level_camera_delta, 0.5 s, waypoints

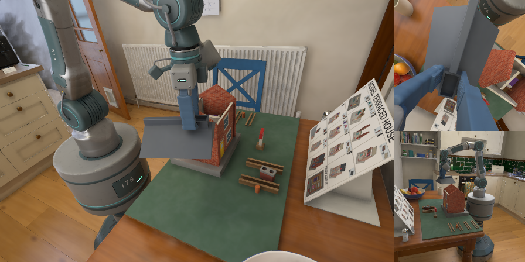R -36 276 454, 0 100 -1, 14 1 99, 33. Base. Camera 1341, -5 57 82, 100 9 0

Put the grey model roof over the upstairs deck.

R511459554501577500491
